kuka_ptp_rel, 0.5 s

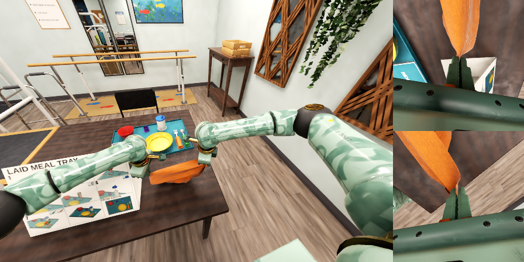R joints 87 39 -103 106 91 -88 36, 480 -178 182, 21 -5 -98, 86 -46 21, 2. L joints 73 20 -87 81 89 -94 157, 524 81 142, 17 1 -99, -89 43 -15, 2. Torso joints 376. Base. Head -18 40. Camera 134 -27 677, 73 -24 -64, -31 -95 0

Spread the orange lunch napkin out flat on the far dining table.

R: PTP_REL {A1 5.93, A2 2.43, A3 3.92, A4 -1.50, A5 2.79, A6 -2.46, A7 -15.22}
R: GRIP(0.0)
L: PTP_REL {A1 8.75, A2 2.48, A3 3.69, A4 6.00, A5 2.47, A6 -4.63, A7 -8.44}
L: GRIP(0.0)
